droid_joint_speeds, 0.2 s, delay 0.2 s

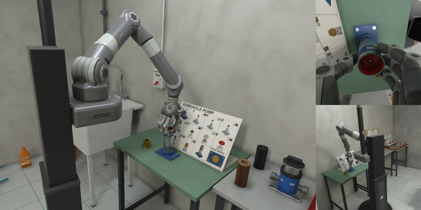R joints -42 53 -43 117 47 47 124, 505 46 155, -7 0 -100, -100 -4 7, 50, tips 0 -34 175, 30 25 176, 0 39 179, -30 25 177. Torso joints 937. Base. Camera -174 -838 659, 53 79 -30, 84 -55 4

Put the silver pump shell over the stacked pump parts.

[-0.09, 0.10, -0.17, 0.06, 0.27, 0.16, 0.82, 0.77, 0.000, -0.025, 0.008, 0.000, 0.000, 0.000, 0.000, 0.034, 0.010, 0.000, 0.000, 0.000, 0.001, 0.000, 0.000, 0.00]
